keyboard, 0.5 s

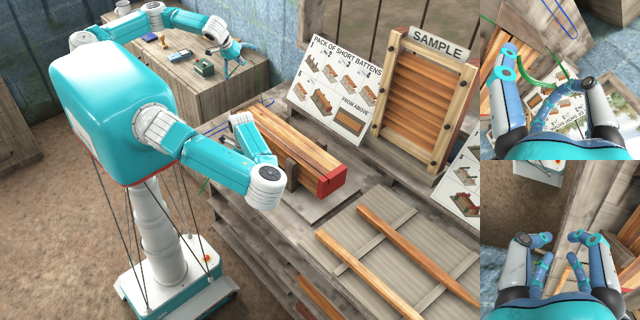R -46 1072 1001, 0 100 0, 99 0 14, 36, tips 0 -25 123, 25 0 123, 0 24 123, -24 0 123. L -51 939 1459, 39 87 30, -60 0 80, 0, tips 0 5 111, 79 0 120, 0 -5 111, -79 0 120. Base. Camera 2093, -4 71 70, 100 6 0

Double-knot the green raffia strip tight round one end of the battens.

L> d61 r9 s73 l1
